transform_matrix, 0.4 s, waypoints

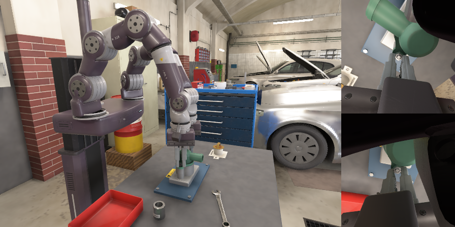R 411 -190 96, -1 0 -100, 97 24 0, 12. L 421 -79 96, 1 0 -100, -97 -25 -1, 12. Base. Camera 545 -829 433, -25 94 -23, 97 25 -2
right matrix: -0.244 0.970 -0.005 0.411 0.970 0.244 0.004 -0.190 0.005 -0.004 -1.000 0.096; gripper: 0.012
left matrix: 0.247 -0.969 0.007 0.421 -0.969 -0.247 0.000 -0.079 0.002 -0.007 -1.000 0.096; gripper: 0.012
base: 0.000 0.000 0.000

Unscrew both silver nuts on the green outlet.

right matrix: -0.764 0.645 -0.002 0.417 0.645 0.764 0.009 -0.186 0.007 0.006 -1.000 0.096; gripper: 0.000
left matrix: 0.772 -0.636 0.006 0.416 -0.636 -0.772 0.003 -0.082 0.002 -0.006 -1.000 0.096; gripper: 0.000
